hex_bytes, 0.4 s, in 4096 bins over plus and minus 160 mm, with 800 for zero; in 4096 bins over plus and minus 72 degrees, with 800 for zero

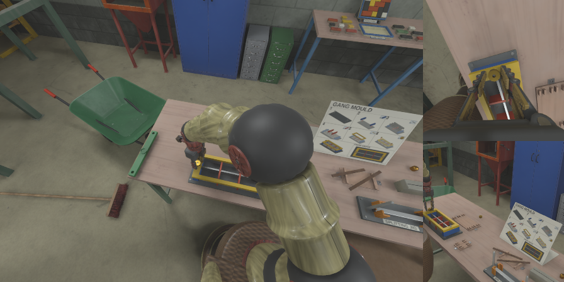R -70 780 360, 0 100 0, 45 0 89, 37. Base. Camera 876, 0 85 53, 100 0 0

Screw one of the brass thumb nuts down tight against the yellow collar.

7FF8078007FF7FC2ACB87800800800
